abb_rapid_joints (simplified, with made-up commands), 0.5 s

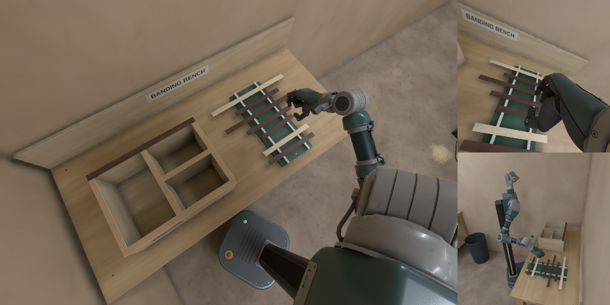R joints -33 13 62 114 53 -69 -4, 229 -509 970, 17 19 -97, 79 -61 2, 16, tips 17 25 106, 17 69 107, 6 43 74, -10 40 66, -22 39 59. Torso joints 866. Base. Camera 275 -32 1645, 12 -30 -95, -88 -48 4
MoveAbsJ [-32.5,13.3,61.5,114.5,53.3,-68.5,-4.0], v10, fine, tool0;
g_MoveTo 16.1;
Set_thumb [17.1,25.0,106.2];
Set_index [17.1,68.7,107.4];
Set_middle [6.3,43.5,74.1];
Set_ring [-10.0,40.0,66.1];
Set_little [-21.6,39.0,59.3];
Set_torso [866.5];
Set_base [0.0,0.0,0.0];

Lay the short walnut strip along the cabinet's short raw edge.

MoveAbsJ [-30.2,15.8,48.8,99.6,45.6,-54.6,-21.9], v300, fine, tool0;
g_MoveTo 15.9;
Set_thumb [16.8,25.1,106.0];
Set_index [17.1,68.8,107.3];
Set_middle [6.2,43.9,74.1];
Set_ring [-10.0,40.1,66.2];
Set_little [-21.4,39.1,59.7];
Set_base [-0.1,-0.1,0.0];
